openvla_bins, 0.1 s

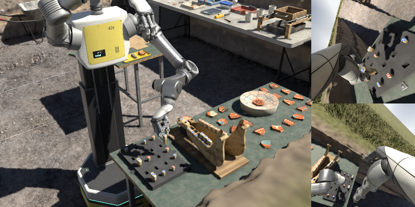R -37 -305 1376, 4 85 52, 48 44 -76, 104, tips 9 -10 133, 25 112 135, 7 113 135, -11 113 131. L 39 152 1549, 27 95 15, 84 -31 44, 5, tips 16 -35 134, 17 -63 136, 7 -48 71, -11 -44 63. Base. Camera 1055, -5 -85 -52

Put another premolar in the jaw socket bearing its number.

128 128 128 128 128 128 255 128 128 128 128 128 128 128 128 128 128 128 128 145 119 128 128 130 130 0 128 130 129 128 126 129 128 128 127 128 128 127 128 128 128
